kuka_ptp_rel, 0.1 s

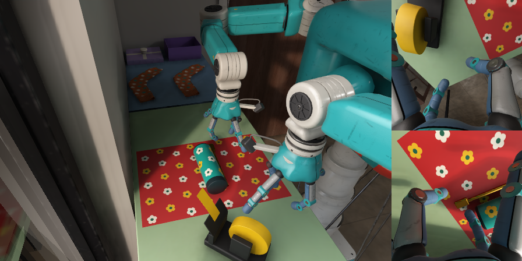R joints 78 42 -75 112 83 -85 69, 390 -110 57, 0 1 -100, 96 28 1, 42, tips 0 -27 123, 93 0 111, 0 28 123, -96 0 108. L joints 89 59 -80 123 -84 81 4, 371 175 125, 0 -1 -100, 21 -98 1, 41, tips 0 27 123, 96 0 108, 0 -27 123, -96 0 108. Torso joints 433. Camera 628 428 528, -21 -76 -62, -96 27 1

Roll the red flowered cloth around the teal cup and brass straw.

R: PTP_REL {A1 -0.06, A2 -0.10, A3 -0.51, A4 2.03, A5 -0.39, A6 0.13, A7 -5.15}
R: GRIP(42.1)
L: PTP_REL {A1 -0.13, A2 -0.65, A3 -0.18, A4 0.34, A5 -0.48, A6 -0.21, A7 0.96}
L: GRIP(41.3)
